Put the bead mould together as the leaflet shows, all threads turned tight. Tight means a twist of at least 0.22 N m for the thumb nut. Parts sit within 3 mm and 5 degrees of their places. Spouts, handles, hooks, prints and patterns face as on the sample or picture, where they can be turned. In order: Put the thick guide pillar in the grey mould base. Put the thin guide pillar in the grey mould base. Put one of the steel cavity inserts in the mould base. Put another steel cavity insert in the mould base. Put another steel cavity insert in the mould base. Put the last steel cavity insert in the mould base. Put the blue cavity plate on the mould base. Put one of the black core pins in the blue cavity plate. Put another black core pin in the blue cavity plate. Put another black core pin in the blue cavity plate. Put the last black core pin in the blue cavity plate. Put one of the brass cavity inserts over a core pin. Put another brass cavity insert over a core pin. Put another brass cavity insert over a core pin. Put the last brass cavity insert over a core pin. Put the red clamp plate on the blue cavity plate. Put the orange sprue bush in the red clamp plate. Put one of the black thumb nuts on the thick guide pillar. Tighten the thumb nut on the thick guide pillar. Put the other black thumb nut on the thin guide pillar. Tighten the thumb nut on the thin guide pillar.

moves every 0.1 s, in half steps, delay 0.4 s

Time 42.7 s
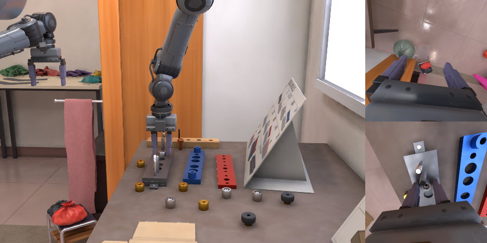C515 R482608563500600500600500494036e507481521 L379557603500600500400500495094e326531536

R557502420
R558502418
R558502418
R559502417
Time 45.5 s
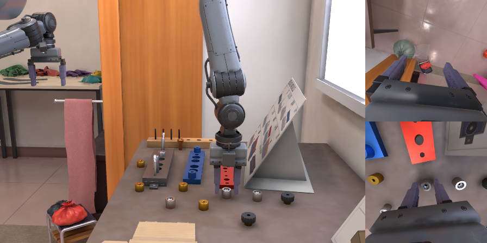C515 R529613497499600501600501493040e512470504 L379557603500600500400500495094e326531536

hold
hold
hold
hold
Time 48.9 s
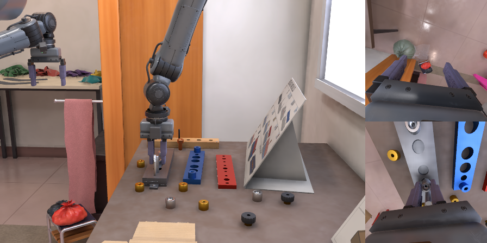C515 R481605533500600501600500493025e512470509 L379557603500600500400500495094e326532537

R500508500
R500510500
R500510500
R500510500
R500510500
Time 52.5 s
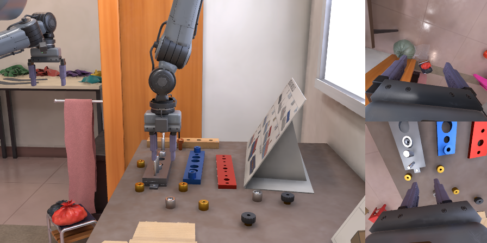C515 R487594504500600500600500494040e512451501 L379557603500600500400500495094e326532537

R510534459
R503526481
hold
R500502500
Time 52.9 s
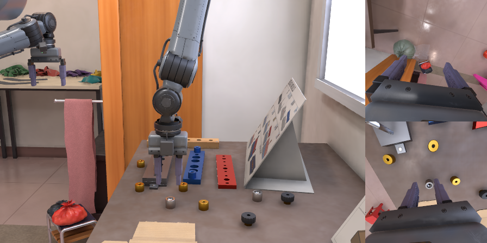C515 R491603486500600500600500494040e512461502 L379557603500600500400500495094e326532537

R502500501
hold
R499502502
R499512502
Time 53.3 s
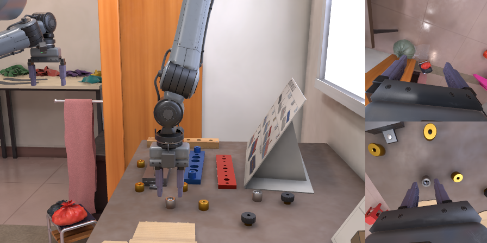C515 R492608482500600500600500494040e512468503 L379557603500600500400500495094e326532537

R502522501
R500524500
R500520500
R500512500
R500504500
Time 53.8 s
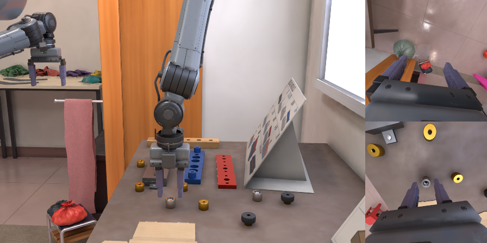C515 R492609482500600500600500494040e512469503 L379557603500600500400500495094e326532537

hold
R500500500500500500460
hold
hold
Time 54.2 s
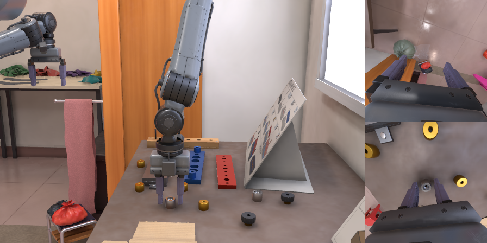C515 R492613482500600500600500494040e512473504 L379557603500600500400500495094e326532537

hold
hold
hold
R500496500
R500486500
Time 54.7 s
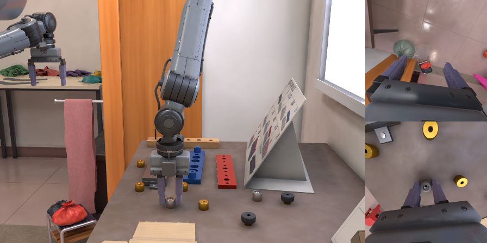C515 R492613482500600500600500494026e512473504 L379557603500600500400500495094e326532537

R499472504
R497462519
R493456541
R489450564
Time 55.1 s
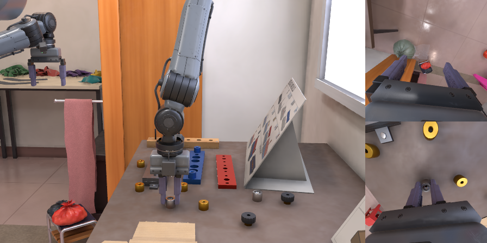C515 R492613482500600500600500494025e512473504 L379557603500600500400500495094e326532537

R487448579
R485446586e498440482
R484448587
R483452589
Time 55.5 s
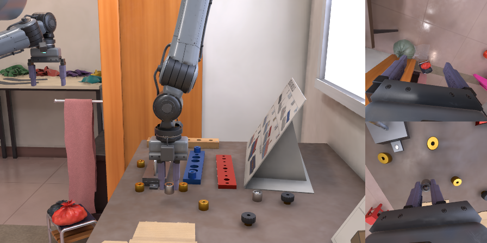C515 R490602491500600500600500494025e512461503 L379557603500600500400500495094e326532537

R484460590
R483478596
R480500597
R482524593
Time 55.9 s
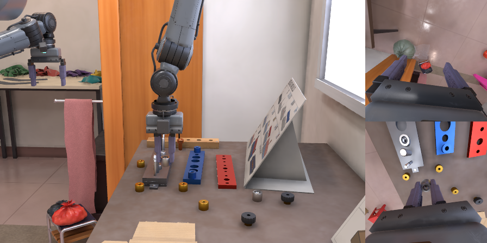C515 R487592508500600500600500494025e512452500 L379557603500600500400500495094e326532537

R484544583
R487562563
R491568544
R496554521
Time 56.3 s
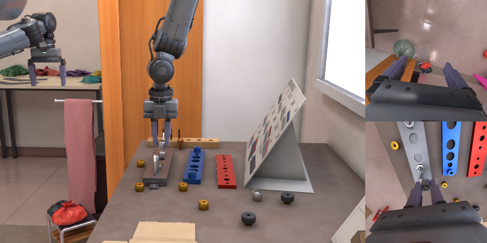C515 R483590531500600500600500494025e512457503 L379557603500600500400500495094e326532537

R498532506
R502514501
hold
hold
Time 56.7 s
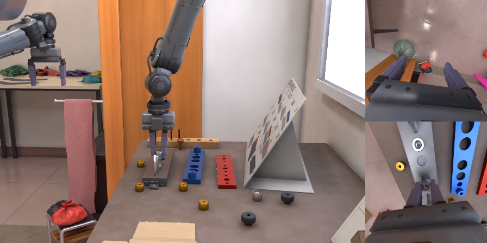C515 R481603542500600500600500494025e512470510 L379557603500600500400500495094e326532537

hold
R498502499
R498504499
R498506499
R500508500
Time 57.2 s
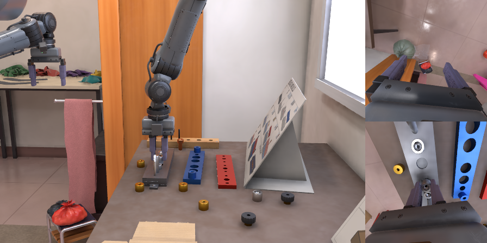C515 R481606542500600500600500494025e511473512 L379557603500600500400500495094e326532537

R500510500
R501510498
R500510500
R500508500
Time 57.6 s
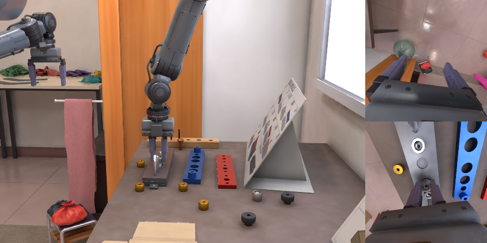C515 R481607542500600500600500494025e511474512 L379557603500600500400500495094e326532537

R500506500
hold
R502502501502502501500
hold
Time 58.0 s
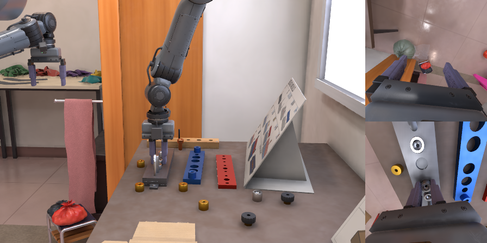C515 R481609542500600500600500494025e510476513 L379557603500600500400500495094e326532537

R500502500500500500500
hold
R500500500
hold
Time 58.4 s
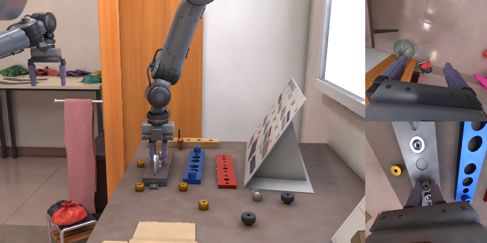C515 R481609542500600500600500494025e510476513 L379557603500600500400500495094e326532537

hold
hold
hold
R500500500500500500511
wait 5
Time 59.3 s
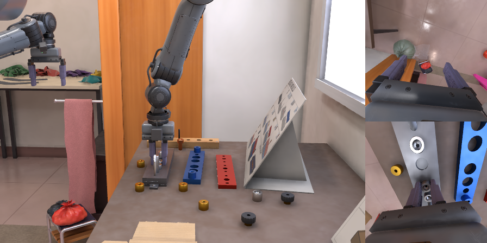C515 R481609542500600500600500494025e510476513 L379557603500600500400500495094e326532537

R500494500
R500482500
R503472499500504500504
R508470495500510500500
R513474492500518500500
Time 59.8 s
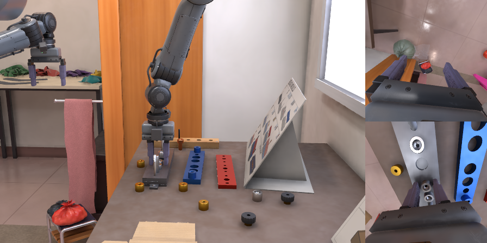C515 R481609542500600500600500494036e510476513 L379557603500600500400500495094e326532537

R519478486500526500500
R523482484500532500500
R524484482500536500500
R523486484500536500500
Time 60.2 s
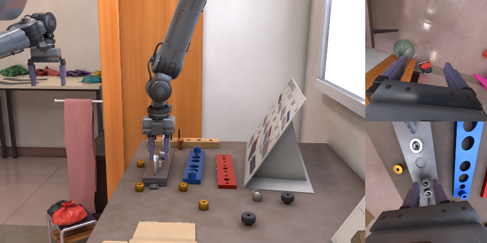C515 R482604541500600500600500490036e511472511 L379557603500600500400500495094e326532537

R524486482500536500500
R525484483500536500500
R525484483499534502500
R524486482499534502500
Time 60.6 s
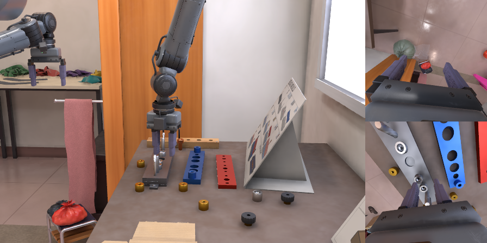C515 R486600538500600500594500467040e512466508 L379557603500600500400500495094e326532537

R524486482500536500500
R524484482500536500500
R525484483500534500500
R524486482500534500500
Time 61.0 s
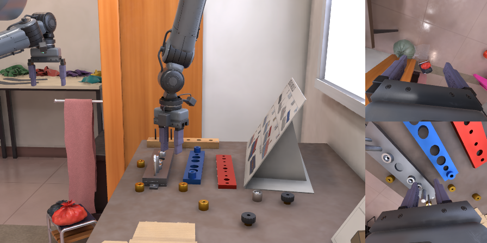C515 R492596534500600500582500443040e512460505 L379557603500600500400500495094e326532537

R524486482500536500500
R524484482500536500500
R525484483500536500500
R524486482500534500500
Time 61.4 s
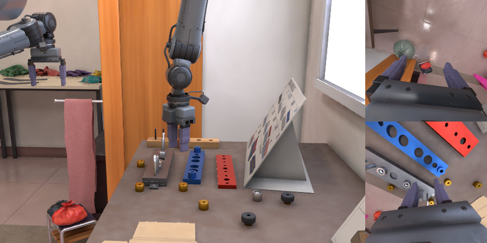C515 R497593530499600500563500423040e512454503 L379557603500600500400500495094e326532537

R524486482500534500500
R525484483500536500500
R525484483500536500500e496482483
R524486482500534500500e496484483
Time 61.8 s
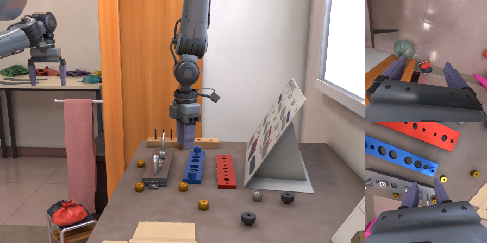C515 R502590526500600500539500408040e512449500 L379557603500600500400500495094e326532537

R523484484500534500500e495484485
R524484485500536500500
R525484483500536500500
R525486480500534500500
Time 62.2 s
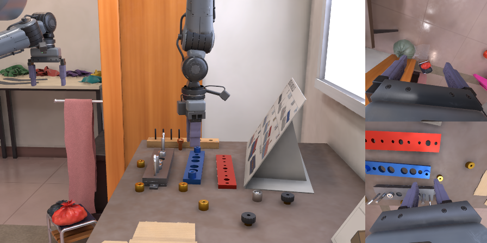C515 R508586522500600500513500401040e511445497 L379557603500600500400500495094e326532537

R524486482500534500500
R524486482500536500500
R525484483500536500500
R525484483500534500500
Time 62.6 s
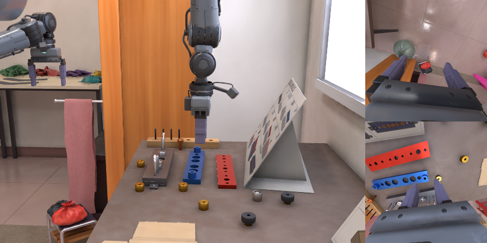C515 R513583518500600500485500401040e510441494 L379557603500600500400500495094e326532537

R524484482500534500500
R524484482500536500500
R523486484500536500500
R523486484500534500500
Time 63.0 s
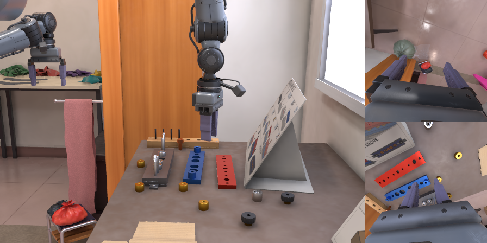C515 R519579514500600501459500409040e509438492 L379557603500600500400500495094e326532537

R525484483500536500500
R525484483499536502500e496494481
R524486482499534502500
R524486482500534500500
